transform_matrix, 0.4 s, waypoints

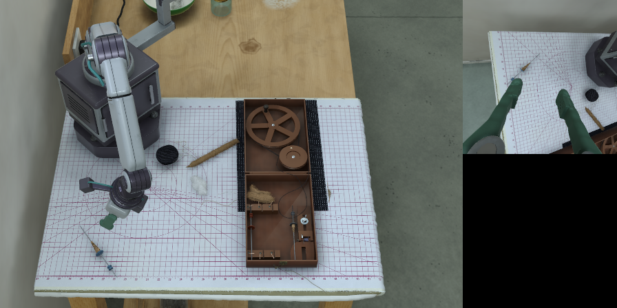R 308 -239 181, -44 -3 -90, -40 90 16, 60. Camera 1154 -712 1580, -44 43 -79, 70 71 0
matrix: -0.806 -0.398 -0.437 0.308 -0.427 0.903 -0.034 -0.239 0.409 0.160 -0.899 0.181; gripper: 0.060

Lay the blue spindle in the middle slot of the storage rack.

matrix: -0.764 -0.032 -0.645 0.292 -0.067 0.997 0.030 -0.267 0.642 0.066 -0.764 0.130
